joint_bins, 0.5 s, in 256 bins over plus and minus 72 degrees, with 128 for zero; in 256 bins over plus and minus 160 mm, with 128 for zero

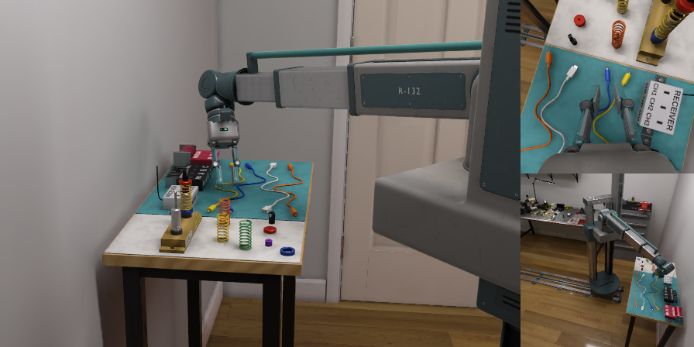R joints -5 82 188 116 18 -112 33, 686 122 63, -52 24 -82, 43 90 0, 24. Torso joints 707. Base. Camera -562 971 550, 76 -57 -30, -60 -80 1

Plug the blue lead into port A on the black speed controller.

128 127 127 127 128 129 128 64 128 128 128 128
